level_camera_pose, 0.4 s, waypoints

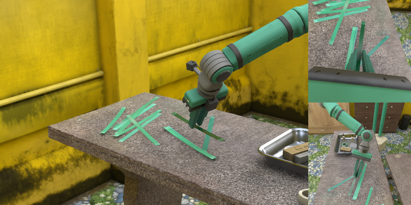R 108 604 1522, -18 82 55, 87 -13 47, 17. Camera 1417, -1 33 94, 100 4 0
R527651630482582555587487547017

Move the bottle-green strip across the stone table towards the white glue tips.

R560651654475582551588497548015
